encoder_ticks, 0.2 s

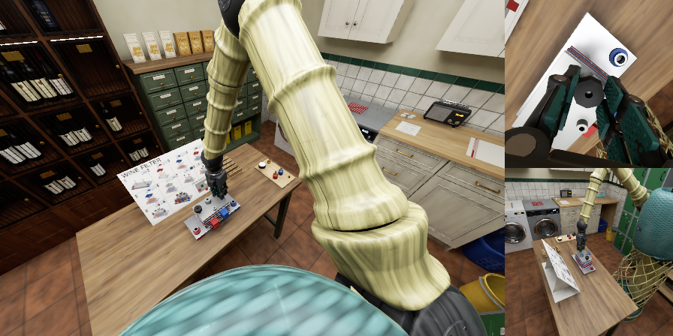R joints 131 -3 14 113 154 20 84, 653 -77 148, 0 0 -100, -73 -68 0, 31. Torso joints 821. Base. Camera 125 -32 812, 66 -27 -70, -38 -92 0
3533,2011,2213,3332,3804,2278,2998,31,821,0,0,2048

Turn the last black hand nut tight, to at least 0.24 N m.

3532,2010,2211,3331,3808,2277,3005,26,821,0,0,2048
